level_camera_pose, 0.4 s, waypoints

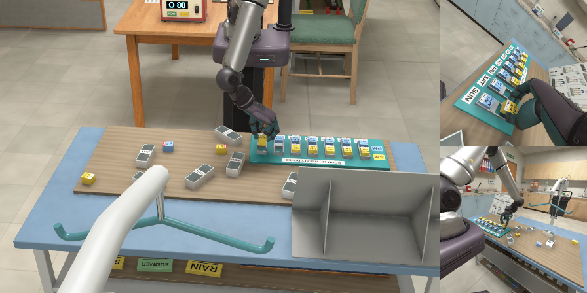R 137 951 1504, 0 100 1, 99 0 -10, 21, tips 15 27 124, 24 63 126, 7 64 125, -10 42 56, -22 42 51. Base. Camera 1037, 0 55 83, 100 0 0
R534738626500600501599500490021t500500500i500500500m500500500r500500500l500500500 B500500500

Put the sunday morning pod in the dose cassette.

R534739626500600501599500490006t502514496i498491497m500494498l501499501
